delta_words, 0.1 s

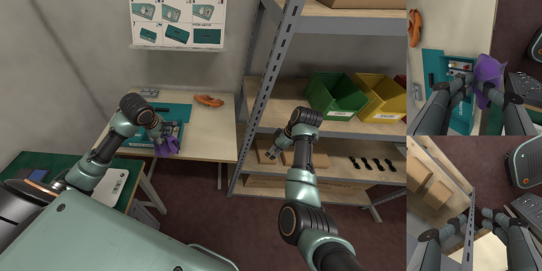R 311 596 403, -9 99 12, -68 2 -73, 26, tips 0 -22 145, 12 21 147, -12 21 146. L -159 510 428, 10 92 37, -5 38 -92, 0, tips 0 11 144, 12 -5 146, -12 -4 146. Base. Head 22 50. Camera 1490, 0 77 64, 100 0 0

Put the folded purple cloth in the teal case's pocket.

R right 0 open 1t500500500i500501500m500500500 L left 51 down 1 away 3 tipnear 4 ccw 1 tipleft 4t500487494i500511494m500511495 B500500500
